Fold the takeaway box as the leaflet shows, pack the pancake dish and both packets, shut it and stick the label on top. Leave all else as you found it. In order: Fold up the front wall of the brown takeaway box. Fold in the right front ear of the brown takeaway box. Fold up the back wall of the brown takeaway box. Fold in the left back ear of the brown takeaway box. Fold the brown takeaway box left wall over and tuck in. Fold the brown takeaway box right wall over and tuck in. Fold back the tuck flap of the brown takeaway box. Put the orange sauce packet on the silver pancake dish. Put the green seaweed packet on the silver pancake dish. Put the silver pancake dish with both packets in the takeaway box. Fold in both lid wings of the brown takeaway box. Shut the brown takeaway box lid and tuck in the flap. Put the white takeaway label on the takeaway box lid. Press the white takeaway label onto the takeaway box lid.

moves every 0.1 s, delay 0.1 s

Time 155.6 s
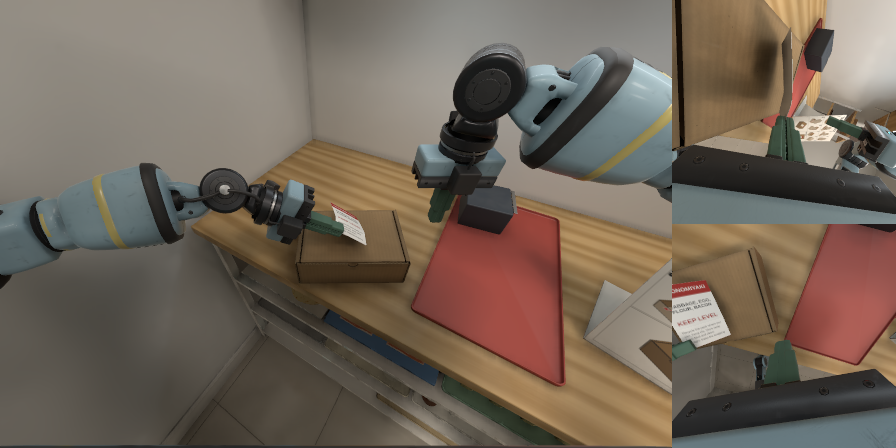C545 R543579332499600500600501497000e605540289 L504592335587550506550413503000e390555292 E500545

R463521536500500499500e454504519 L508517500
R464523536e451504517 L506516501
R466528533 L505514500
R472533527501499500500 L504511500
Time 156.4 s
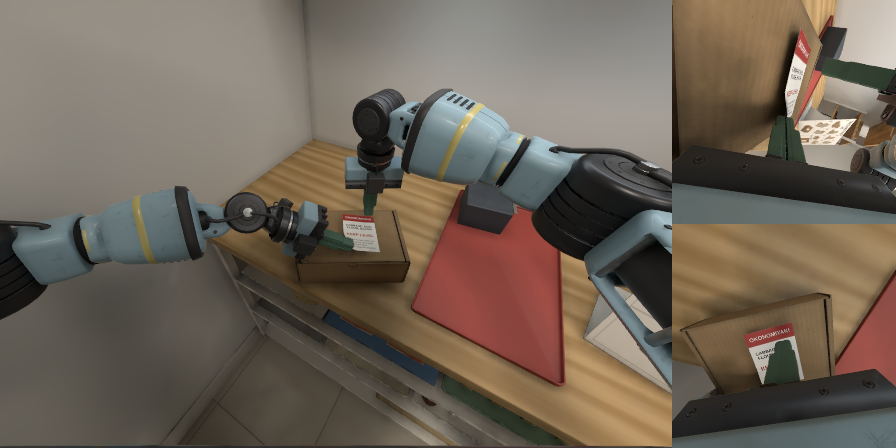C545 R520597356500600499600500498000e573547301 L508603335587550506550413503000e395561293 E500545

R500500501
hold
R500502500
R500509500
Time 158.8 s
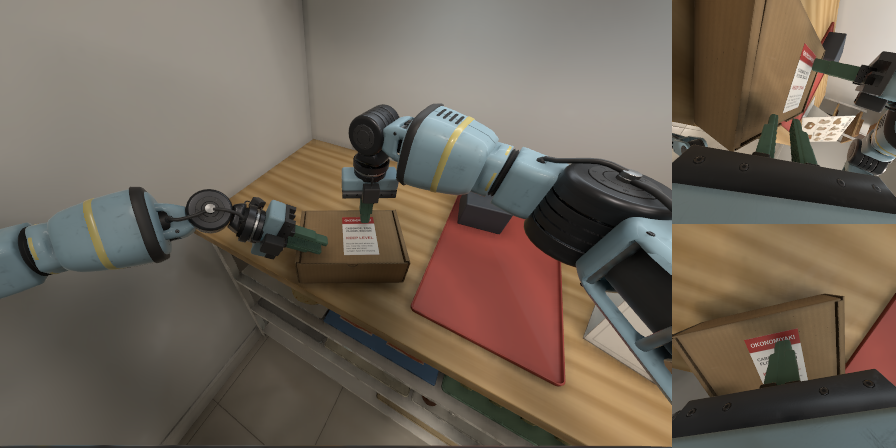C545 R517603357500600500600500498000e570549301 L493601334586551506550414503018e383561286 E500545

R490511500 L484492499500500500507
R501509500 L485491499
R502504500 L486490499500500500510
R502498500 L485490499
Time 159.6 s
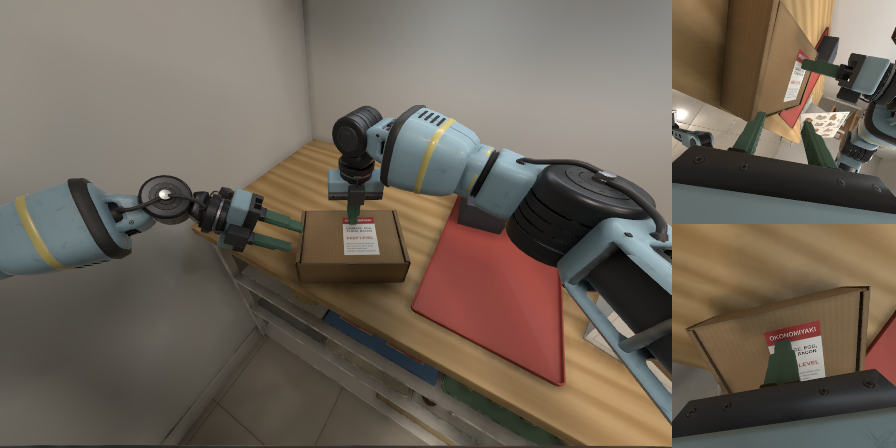C545 R513603354500600500600500498000e569550301 L480593333586550506550414503051e375558278 E500545

R514509486 L487485499
R502510497 L485483499500500500516
R499506500 L484482500
R500501500 L489487500e495492495
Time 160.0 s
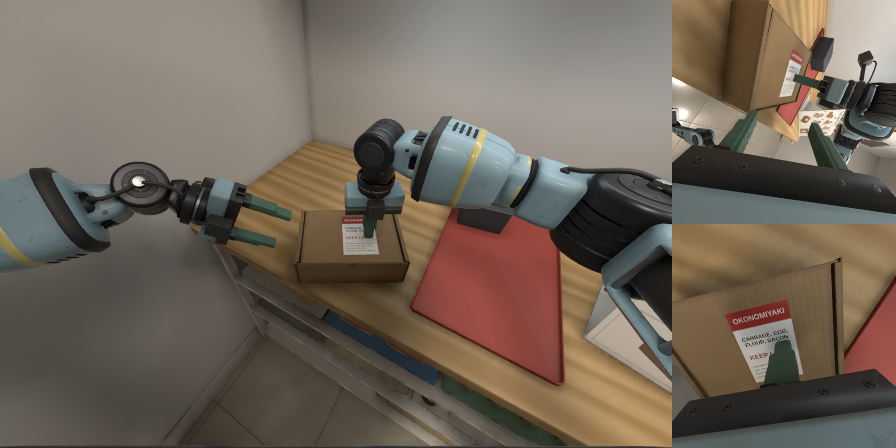C545 R520606347500600500600500498000e580551299 L474586333586550506550414503078e371555275 E500545

R500494500 L495494500e498494498
R490490500 L499499500
R472493500
R469503499
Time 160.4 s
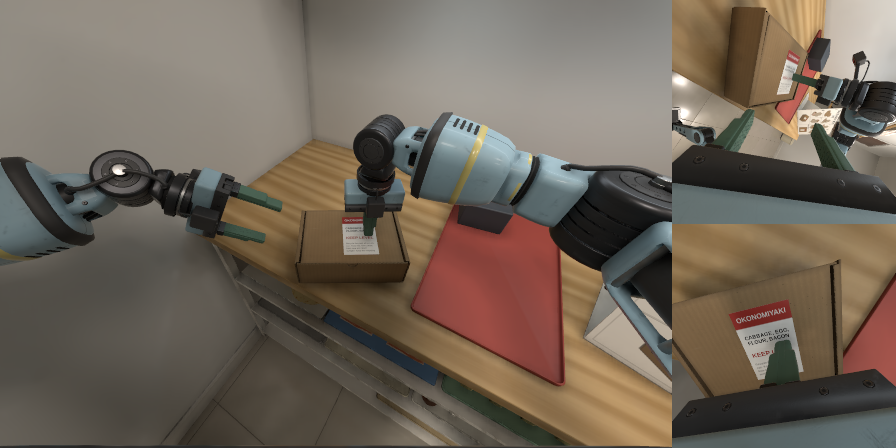C545 R518603347500600500600500498000e579550300 L471583333586550506550414503080e369553273 E500545

R483510500
R497511500
R501507500
R501500500
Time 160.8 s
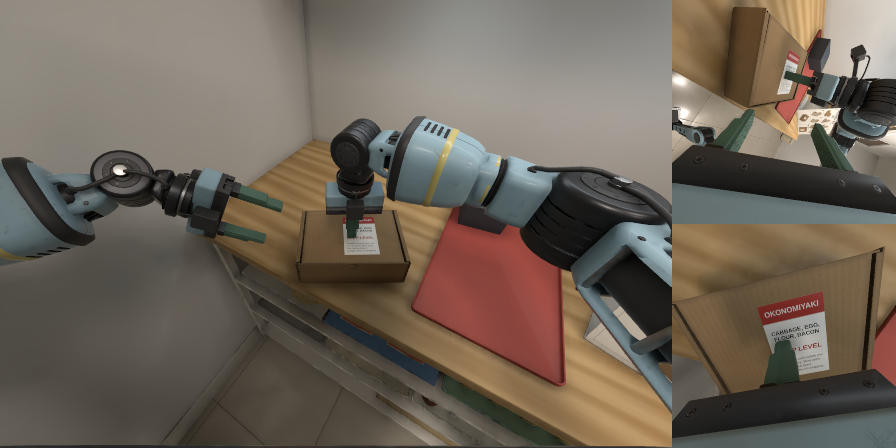C545 R510606347500600500600500498000e572551301 L471583333586550506550414503080e369553274 E500545

R501494500
R511491490
R529494472e541496493
R532502470
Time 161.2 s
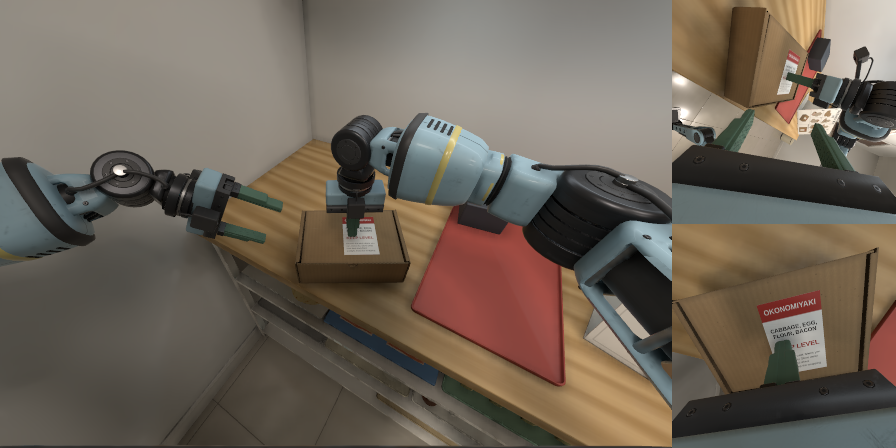C545 R512604345500600500600500498000e574551300 L471583333586550506550414503080e370553273 E500545

R517509483
R503511496
R499507500
R499500500
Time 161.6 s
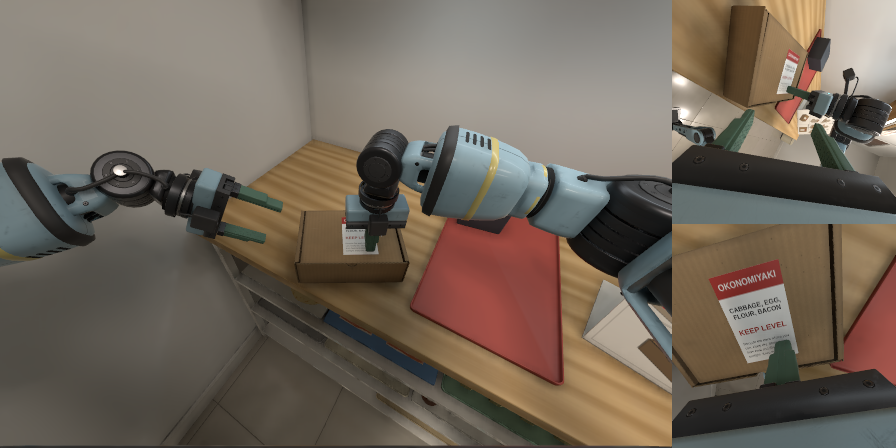C545 R520606337500600500600500498000e585552298 L471583333586550506550414503080e369553274 E500545

R500493500
R490489500
R472493500
R469503500
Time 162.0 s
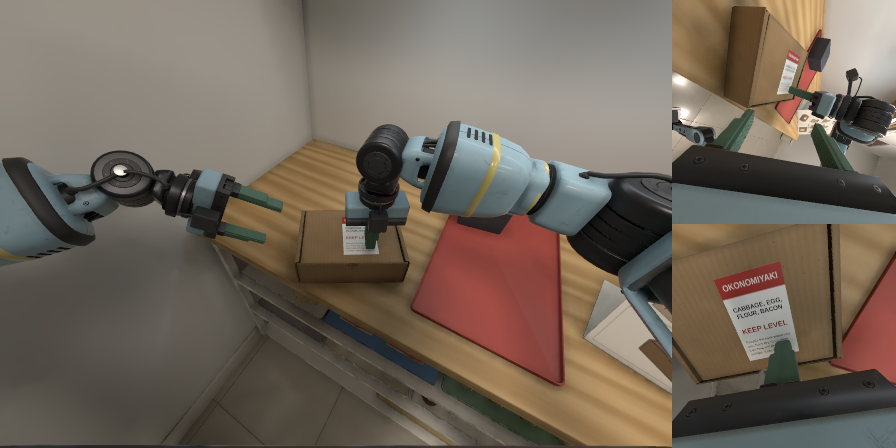C545 R518603337500600500600500498000e584551298 L471583333586550506550414503080e369553274 E500545

R483510500
R497511500
R501507500
R505494500500500500510
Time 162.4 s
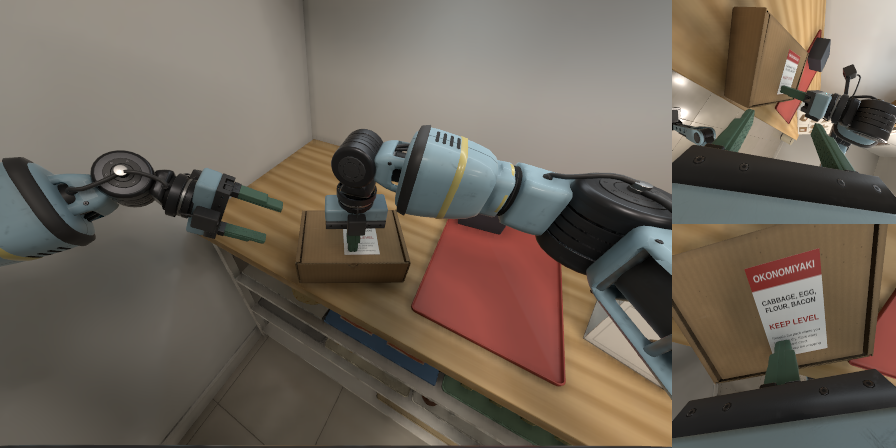C545 R510606337500600500600500498000e577552300 L471583333586550506550414503080e369553274 E500545

R513476499500500500509e514485498
R523463499500501500517e521478496
R532464497e528481493
R537471496500500500534e531486491
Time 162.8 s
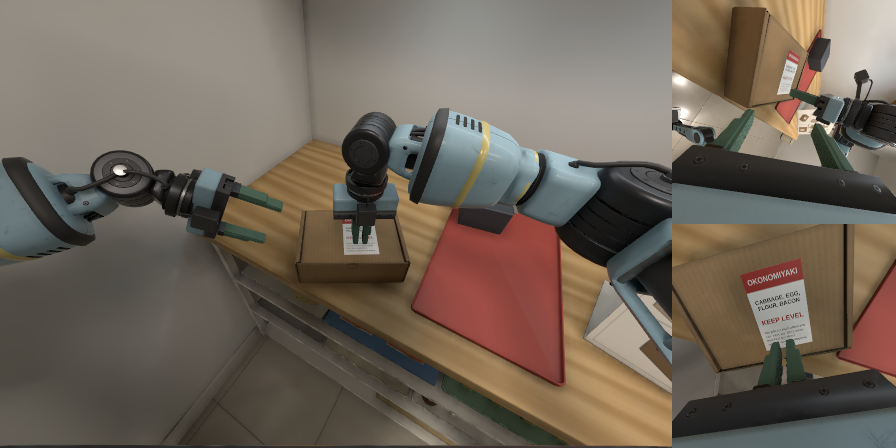C545 R515597337500600500600500498008e582547299 L471583333586550506550414503080e369553274 E500545

R541476496
R542477496500500500540
R544480496499500499540
R544482496499500499540
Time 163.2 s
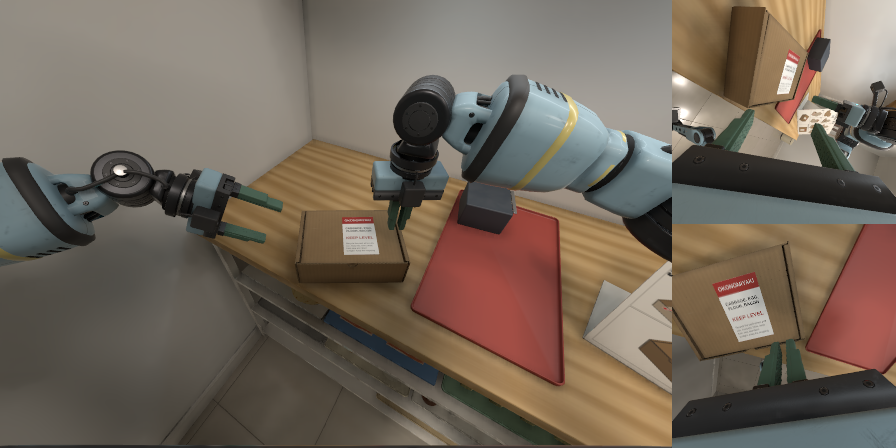C545 R532586335500600501600500498014e596542293 L471583333586550506550414503080e369553274 E500545

R544483496500500500540
R535487497500500500537e526493483
R517494498
hold
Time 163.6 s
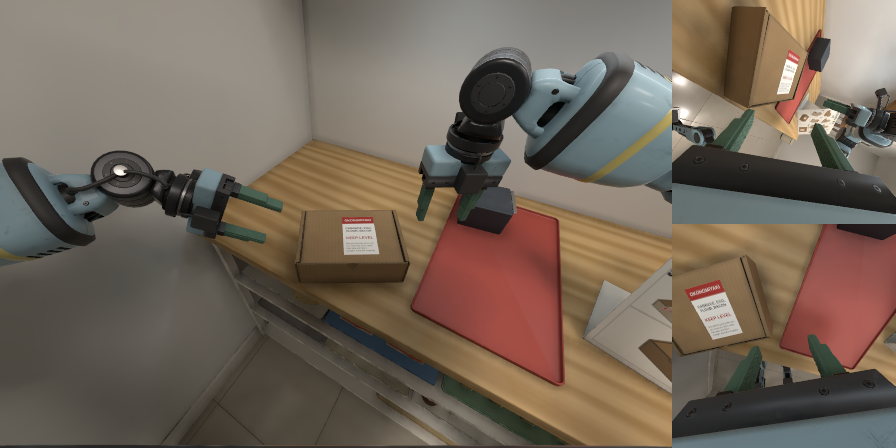C545 R550579332500600501600500498072e609540286 L471583333586550506550414503080e369553274 E500545

hold
hold
hold
hold
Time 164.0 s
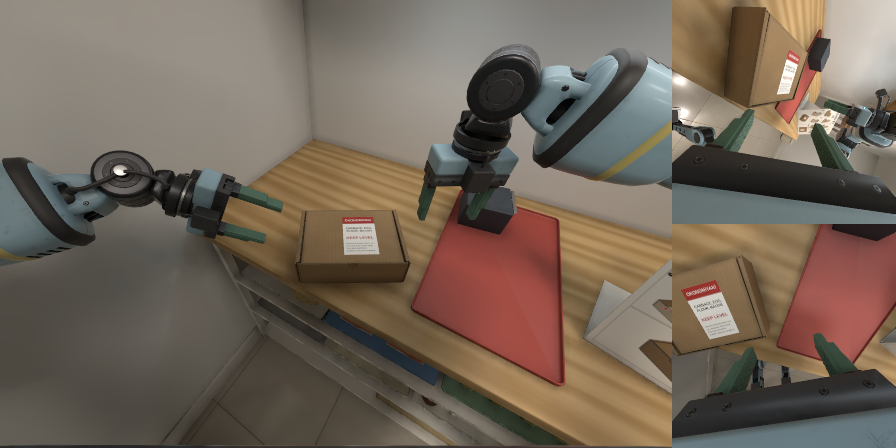C545 R551578332500600500600500498080e610539285 L471583333586550506550414503080e369553274 E500545

hold
hold
hold
hold
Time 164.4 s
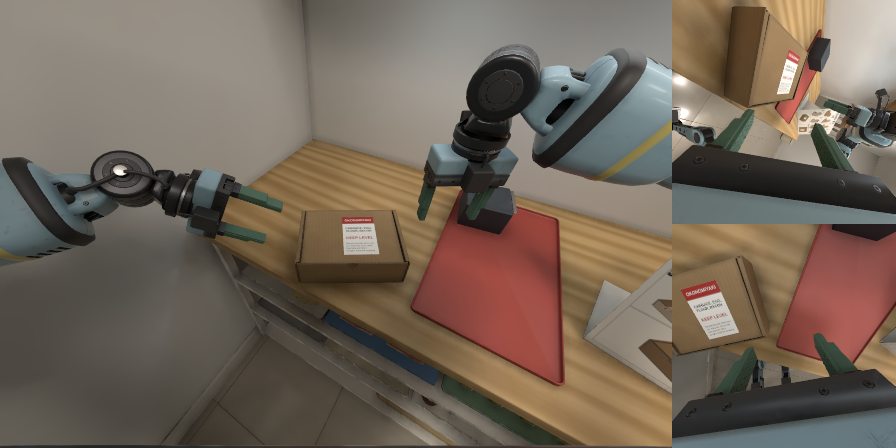C545 R551578332500600500600500498080e610539285 L471583333586550506550414503080e369553274 E500545

hold
hold
hold
hold
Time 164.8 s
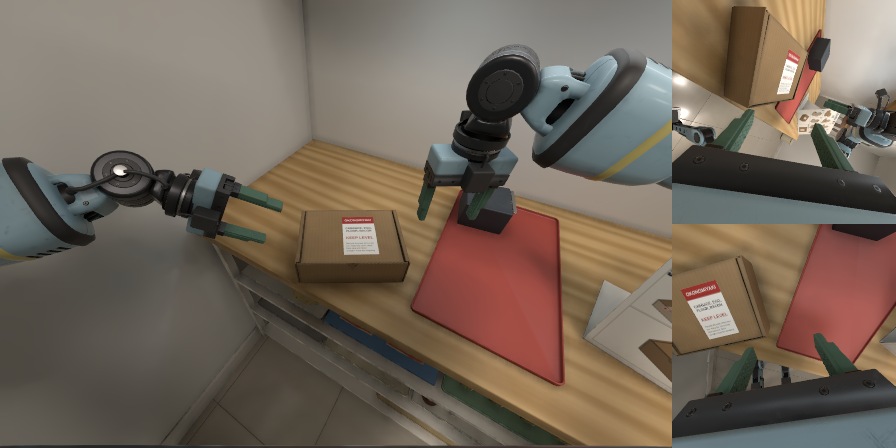C545 R551578332500600500600500498080e609539285 L471583333586550506550414503080e369553274 E500545

done
